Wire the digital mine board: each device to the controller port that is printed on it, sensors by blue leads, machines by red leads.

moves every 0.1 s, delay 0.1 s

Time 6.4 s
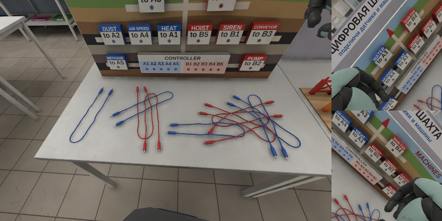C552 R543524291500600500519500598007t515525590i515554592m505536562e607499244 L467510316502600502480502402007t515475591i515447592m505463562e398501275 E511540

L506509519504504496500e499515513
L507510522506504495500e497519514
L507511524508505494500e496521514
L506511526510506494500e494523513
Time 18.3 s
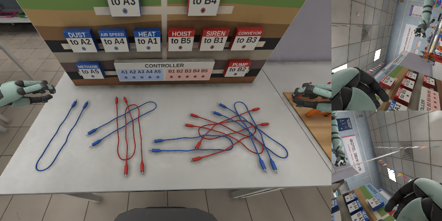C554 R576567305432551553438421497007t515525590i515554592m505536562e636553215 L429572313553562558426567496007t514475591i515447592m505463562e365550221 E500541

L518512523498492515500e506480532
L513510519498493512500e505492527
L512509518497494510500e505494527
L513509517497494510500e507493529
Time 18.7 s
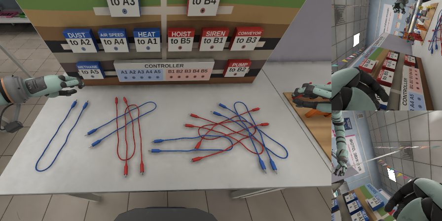C554 R575567305432551553439421497007t515525590i515554592m505536562e636552214 L438580325530574560414548483007t515475591i515447592m505463562e367541238 E500541

L514509517497494511500e508490529
L514511517497494510500e512488533
L514511517496494510500e513489533
L514511517496495510500e513499533
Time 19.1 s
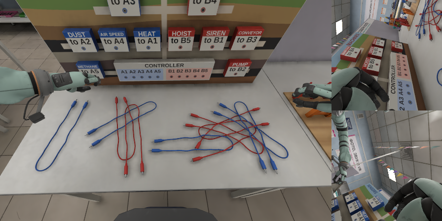C554 R575567305432551553439421497007t515525590i515554592m505536562e636552214 L444586333513581558409533474007t515475591i515447592m505463562e372536251 E500541

L516518522496493512500e515515537
Re500503501 L520529529494491515500e522534548
L521537531493490515500e528545549
L518544525494491512500e528549539
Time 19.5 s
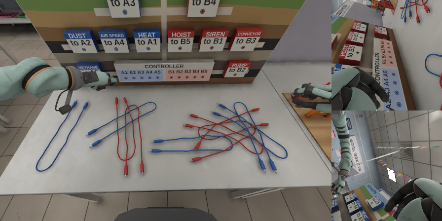C554 R576567305432551554438421497007t515525590i515554592m505536562e636553215 L450595343494585552408515464007t514475591i515447592m505463562e378544265 E500541

L512541516496494508500e523545524
L506534506498497505500e515538510
L501523500e508526502
L499510499
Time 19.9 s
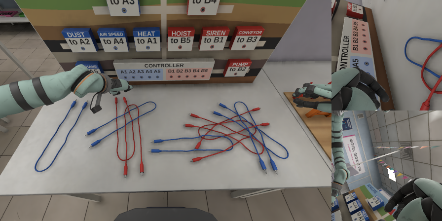C554 R575567304432551553438421497007t515525590i515554592m505536562e636553214 L455614350477587544411500455007t514475591i515447592m505463562e388564276 E500541

L499502499
hold
hold
hold
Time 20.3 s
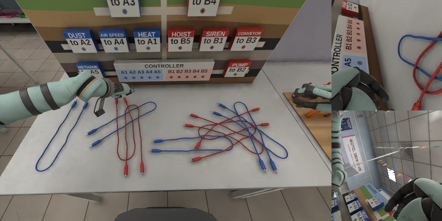C554 R575567305432551553439421497007t515525590i515554592m505536562e636553214 L455616351477587545411500455007t514475591i515447592m505463562e388565276 E500541

hold
L498499499
L497499499
hold
hold
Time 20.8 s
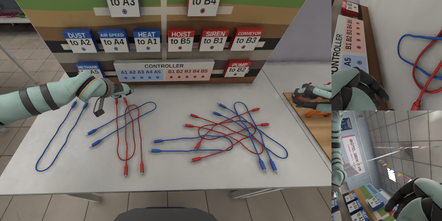C554 R575567305432551553439421497007t515525590i515554592m505536562e636553214 L455616351477587545411500455007t514475591i515447592m505463562e388565276 E500541

L500512500e503516499
L500524500500501500500e505530496
L499525500e506529495
L499521500
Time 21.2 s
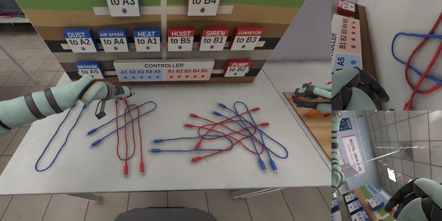C554 R575567304432551553439421497007t515525590i515554592m505536562e636553214 L455621351477587544411500455007t514475591i515447592m505463562e388571275 E500541

L500517499
L500514498501501500500e504514497
L500507499e503511498
L499504498i500499500
